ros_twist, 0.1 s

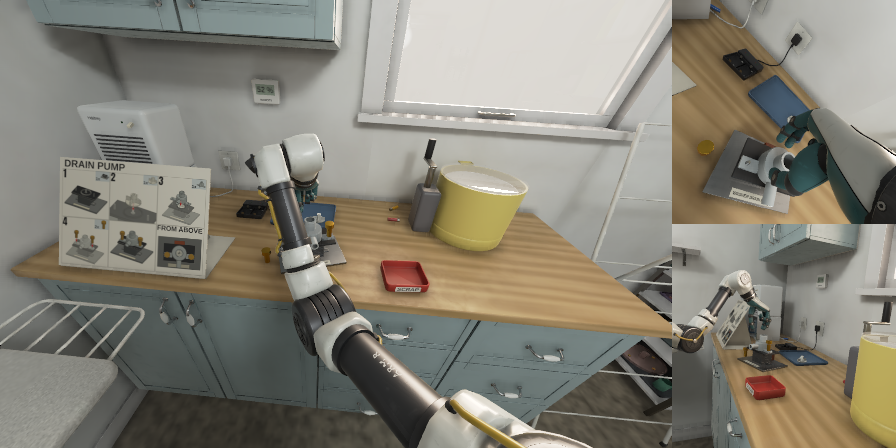R 645 -272 166, 1 1 -100, 92 -40 0, 37, tips 15 21 124, 24 73 126, 6 73 125, -10 40 66, -22 39 60. Base. Head -32 28. Camera 121 -51 504, 69 -46 -55, -53 -85 5

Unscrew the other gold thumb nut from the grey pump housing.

twist: {linear: {x: -0.040, y: -0.125, z: 0.000}, angular: {x: 0.01, y: -0.01, z: -1.25}}
gripper: {position: 0.037}
thumb: {thumb_x: 0.000, thumb_y: 0.000, thumb_z: 0.000}
index: {index_x: 0.000, index_y: 0.000, index_z: 0.000}
middle: {middle_x: 0.000, middle_y: 0.000, middle_z: 0.000}
ring: {ring_x: 0.000, ring_y: 0.000, ring_z: 0.000}
little: {little_x: 0.000, little_y: 0.000, little_z: 0.000}
cmd_vel: {linear: {x: 0.000, y: 0.000}, angular: {z: 0.00}}
head: {pan: 0.00, tilt: 0.00}
